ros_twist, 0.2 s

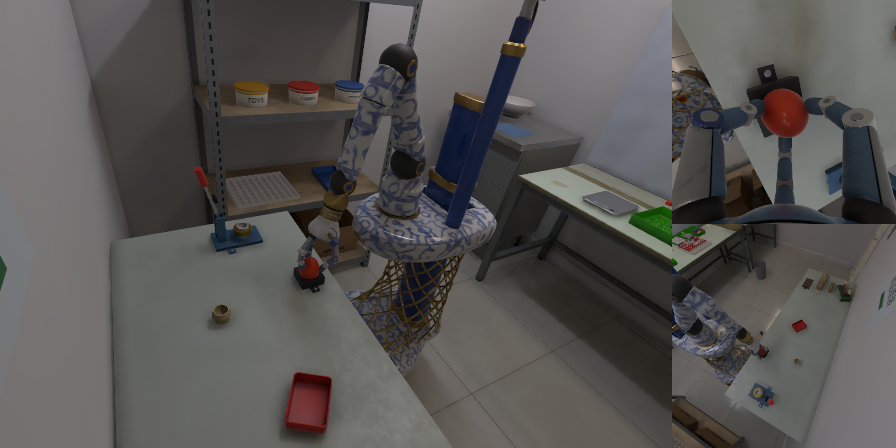R 434 116 838, 34 11 -93, 70 -69 18, 48, tips 0 -31 145, 30 17 146, -25 16 145. Base. Camera 808 829 1527, -43 -71 -56, -88 46 11

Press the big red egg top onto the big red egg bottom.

twist: {linear: {x: 0.000, y: 0.004, z: 0.035}, angular: {x: 0.02, y: -0.01, z: -0.01}}
gripper: {position: 0.033}
thumb: {thumb_x: 0.000, thumb_y: 0.000, thumb_z: 0.000}
index: {index_x: 0.000, index_y: 0.000, index_z: 0.000}
middle: {middle_x: 0.000, middle_y: 0.000, middle_z: 0.000}
cmd_vel: {linear: {x: 0.000, y: 0.000}, angular: {z: 0.00}}
